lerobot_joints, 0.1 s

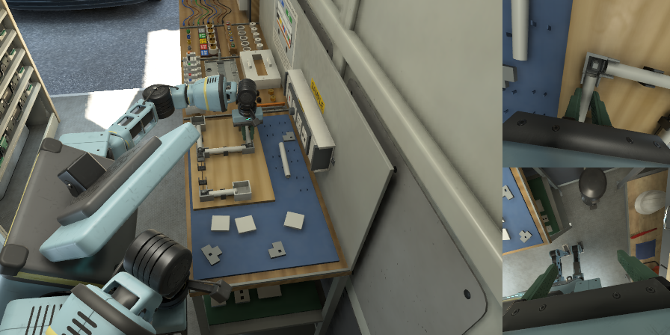R joints 28 130 49 113 -37 102 -130, 328 -280 339, 0 0 -100, 0 -100 0, 110. L joints 122 65 -84 74 88 -93 -81, 558 527 48, 2 0 -100, -100 -2 -2, 19. Torso joints 298. Base. Camera 417 -559 1009, 10 69 -72, 99 -13 1
{"right_j1.pos": 27.8, "right_j2.pos": 130.0, "right_j3.pos": 48.6, "right_j4.pos": 113.5, "right_j5.pos": -36.6, "right_j6.pos": 101.8, "right_j7.pos": -130.2, "right_grip.pos": 100, "left_j1.pos": 122.3, "left_j2.pos": 65.3, "left_j3.pos": -83.7, "left_j4.pos": 73.5, "left_j5.pos": 87.7, "left_j6.pos": -93.3, "left_j7.pos": -80.9, "left_grip.pos": 17, "t1.pos": 298.5, "forward.pos": 0.0, "left.pos": 0.0, "turn_left.pos": 0.0}

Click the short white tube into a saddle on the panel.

{"right_j1.pos": 27.3, "right_j2.pos": 130.4, "right_j3.pos": 48.6, "right_j4.pos": 113.3, "right_j5.pos": -36.7, "right_j6.pos": 101.5, "right_j7.pos": -130.3, "right_grip.pos": 100, "left_j1.pos": 120.9, "left_j2.pos": 64.8, "left_j3.pos": -84.4, "left_j4.pos": 72.8, "left_j5.pos": 87.8, "left_j6.pos": -92.0, "left_j7.pos": -81.3, "left_grip.pos": 9, "t1.pos": 299.8, "forward.pos": 0.0, "left.pos": 0.1, "turn_left.pos": 0.0}
